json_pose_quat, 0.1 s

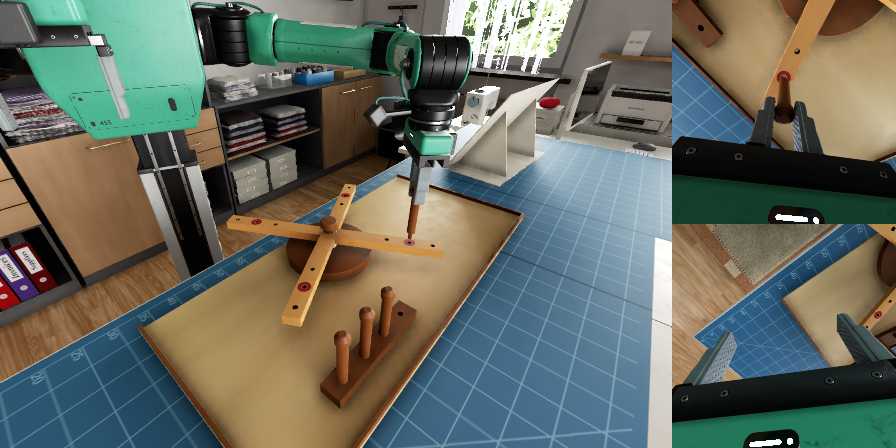R 496 -43 343, 0 0 -100, 0 100 0, 110. L 609 436 178, 0 0 -100, -93 38 0, 20. Base. Camera 1002 101 440, -76 34 -55, 41 91 0
{"right": {"position": [0.496, -0.043, 0.343], "rotation": [0.002, 0.000, 1.000, 0.001], "gripper": 0.110}, "left": {"position": [0.609, 0.436, 0.178], "rotation": [0.002, 0.559, -0.829, 0.000], "gripper": 0.020}, "base": [0.000, 0.000, 0.000]}

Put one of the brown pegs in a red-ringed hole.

{"left": {"position": [0.609, 0.436, 0.171], "rotation": [0.002, 0.559, -0.829, -0.002], "gripper": 0.019}}
